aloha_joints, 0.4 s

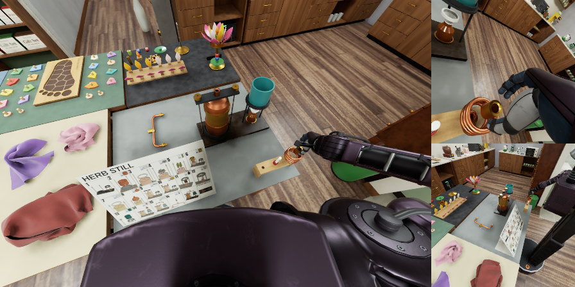R joints 53 91 -91 128 21 -57 97, 353 -377 191, 0 0 -100, 87 -50 0, 43, tips 12 11 105, 19 67 105, 5 68 105, -9 34 55, -18 33 50. Torso joints 773. Base. Camera 114 -8 715, 47 -3 -88, -7 -100 0
[0.925, 1.594, -1.595, 2.236, 0.372, -0.992, 1.689, 0.54, 0.012, 0.011, 0.105, 0.019, 0.067, 0.105, 0.005, 0.068, 0.105, -0.009, 0.034, 0.055, -0.018, 0.033, 0.050, 0.773, 0.000, 0.000, 0.000]

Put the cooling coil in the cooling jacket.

[0.887, 1.545, -1.621, 2.186, 0.304, -0.977, 1.746, 0.54, 0.012, 0.011, 0.105, 0.019, 0.067, 0.105, 0.005, 0.068, 0.105, -0.009, 0.034, 0.055, -0.018, 0.033, 0.049, 0.773, 0.000, 0.000, 0.000]
